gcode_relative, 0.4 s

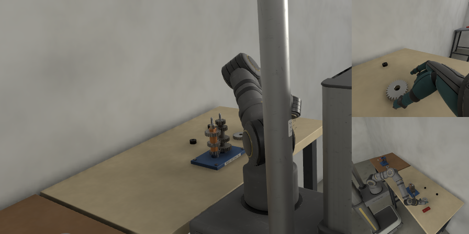R 412 -447 38, 70 33 -64, 43 -90 0, 51, tips 13 -4 105, 13 83 106, 5 36 62. Base. Camera -487 876 624, 66 -69 -31, -74 -66 -11

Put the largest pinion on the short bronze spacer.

G91 G1 X21.9 Y10.3 Z-20.4 A0.0 B0.0 C0.0 S46.3
M100 (thumb) 0.0 0.3 -0.5
M100 (index) 0.0 -0.6 -0.4
M100 (middle) 0.0 0.2 0.4
